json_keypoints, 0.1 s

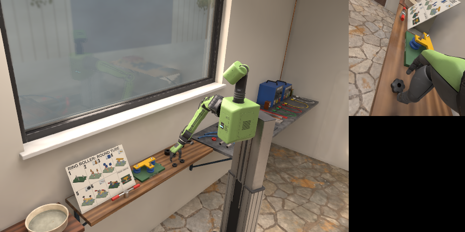R 204 -461 62, -1 0 -100, 100 7 -1, 35, tips 15 12 125, 15 81 126, 6 43 74, -10 40 66. Base. Camera 1047 1196 1243, -41 -82 -40, -90 42 5
{"arm": {"points": [205.0, -460.8, 181.5, 176.3, -463.2, 61.8, 231.3, -459.3, 61.3], "thumb": [14.9, 12.2, 124.7], "index": [15.2, 81.3, 125.6], "middle": [6.4, 43.4, 74.5], "ring": [-9.8, 40.3, 66.0]}, "base": [0.0, 0.0, 0.000]}

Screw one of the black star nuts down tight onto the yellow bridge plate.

{"arm": {"points": [205.7, -460.5, 179.3, 176.9, -462.1, 59.6, 232.3, -459.7, 59.1], "thumb": [14.9, 12.0, 124.7], "index": [14.5, 81.6, 125.3], "middle": [6.6, 43.4, 74.4], "ring": [-9.8, 40.3, 65.9]}}
